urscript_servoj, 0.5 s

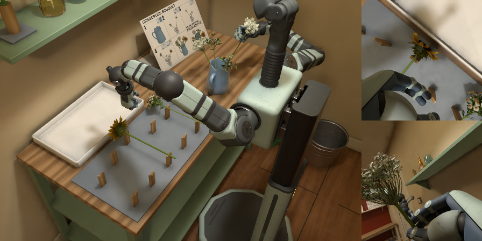R joints 132 117 61 111 25 -75 -36, 302 -326 308, -34 94 -10, 84 35 42, 2, tips 13 31 105, 20 46 105, 6 45 105, -9 34 54. L joints 144 27 24 90 31 -55 69, 523 188 228, 1 -82 -57, 1 -57 82, 20, tips 12 -23 104, 20 -55 106, 6 -56 105, -8 -34 55. Torso joints 745. Base. Camera -211 990 1184, 38 -59 -71, -84 -54 0
servoj([2.3008, 2.0345, 1.0687, 1.9416, 0.4289, -1.3119, -0.6215]) # right
rq_move(249) # right
set_thumb([0.013, 0.031, 0.105]) # right
set_index([0.020, 0.046, 0.105]) # right
set_middle([0.006, 0.045, 0.105]) # right
set_ring([-0.009, 0.034, 0.054]) # right
servoj([2.5205, 0.4717, 0.4149, 1.5768, 0.5424, -0.9678, 1.2078]) # left
rq_move(192) # left
set_thumb([0.012, -0.023, 0.104]) # left
set_index([0.020, -0.055, 0.106]) # left
set_middle([0.006, -0.056, 0.105]) # left
set_ring([-0.008, -0.034, 0.055]) # left
set_torso([0.745])
set_base([0.000, 0.000, 0.0000])

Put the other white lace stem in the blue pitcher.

servoj([2.2476, 1.9770, 0.8597, 1.8667, 0.3048, -1.3535, -0.8575]) # right
rq_move(255) # right
set_thumb([0.013, 0.034, 0.104]) # right
set_middle([0.006, 0.044, 0.105]) # right
set_index([0.020, -0.056, 0.106]) # left
set_ring([-0.008, -0.034, 0.054]) # left
set_base([0.000, 0.000, 0.0001])
